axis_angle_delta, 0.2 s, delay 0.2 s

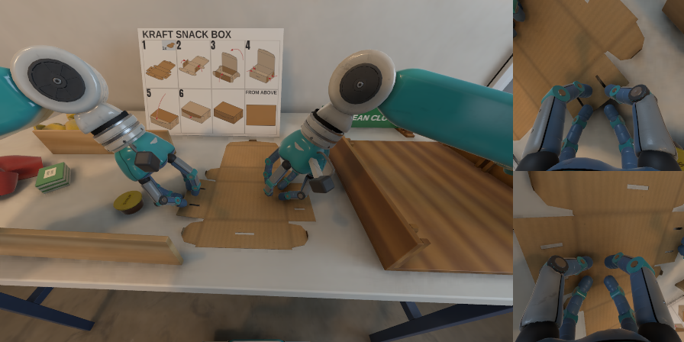R 404 -40 819, 1 42 -91, 72 62 30, 25, tips 0 -19 122, 19 0 123, 0 19 123, -20 0 123. L 387 138 821, -2 -43 -90, -100 4 0, 26, tips 0 20 123, 20 0 123, 0 -20 123, -20 0 123. Base. Head 0 40. Camera 161 0 1068, 77 0 -64, 0 -100 0

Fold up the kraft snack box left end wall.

right position: -0.1 0.0 -0.7; rotation: -0.33 0.88 -0.33 0.3; gripper: 3.4; thumb: 0.0 -0.9 0.3; index: 0.0 0.0 0.0; middle: 0.0 0.0 0.0; ring: -0.4 0.0 0.1
left position: 0.0 -1.3 0.6; gripper: 2.6; thumb: 0.0 -0.1 0.0; index: 0.0 0.0 0.0; middle: 0.0 0.0 0.0; ring: -0.1 0.0 0.0
base: 0.0 0.0 0.0
